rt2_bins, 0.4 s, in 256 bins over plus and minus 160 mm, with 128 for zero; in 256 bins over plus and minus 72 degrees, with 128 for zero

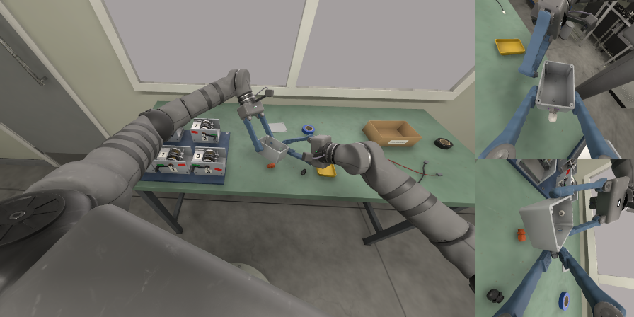R 577 28 102, 41 75 -52, 40 37 84, 16. L 538 107 119, -45 -63 -63, -89 36 27, 69. Camera 90 30 571, 58 25 -77, 39 -92 0

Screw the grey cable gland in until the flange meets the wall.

0 120 130 132 128 128 128 237 128 128 128 128 128 128 133
